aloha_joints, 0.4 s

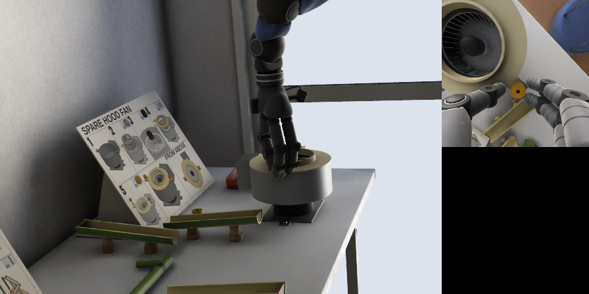R joints 128 33 -123 112 -69 25 26, 712 -173 951, -1 0 -100, -75 66 0, 32, tips 0 -28 176, 15 27 178, -15 26 178. Torso joints 540. Base. Camera 38 1237 1412, 48 -84 -26, -87 -48 -9
[2.235, 0.570, -2.150, 1.952, -1.201, 0.438, 0.452, 0.21, 0.000, -0.028, 0.176, 0.015, 0.027, 0.178, -0.015, 0.026, 0.178, 0.540, 0.000, 0.000, 0.000]

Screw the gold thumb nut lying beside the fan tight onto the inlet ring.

[2.274, 0.545, -2.212, 1.957, -1.137, 0.455, -0.309, 0.21, 0.000, -0.028, 0.176, 0.015, 0.028, 0.178, -0.015, 0.027, 0.178, 0.540, 0.000, 0.000, 0.000]
